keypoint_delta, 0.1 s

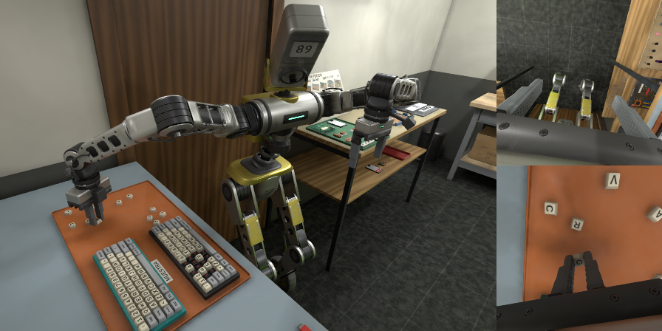R -429 576 699, 0 100 0, 35 0 94, 17. L 358 376 768, 0 100 0, -82 0 -57, 110. Base. Camera 619, 2 47 88, 100 -4 0

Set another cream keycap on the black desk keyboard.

R534492488511500504489500497 L500500500 B500500500
